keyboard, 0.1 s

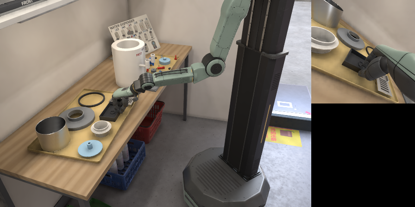R -231 850 1236, -19 98 7, -91 -21 36, 0, tips 20 46 149, 22 66 151, 8 52 90, -14 48 80. Base. Camera 1683, -2 55 83, 100 4 0

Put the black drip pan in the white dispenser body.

> thumb 0 2 -2 index 1 -4 -2 middle 1 0 -1 ring 0 0 -1
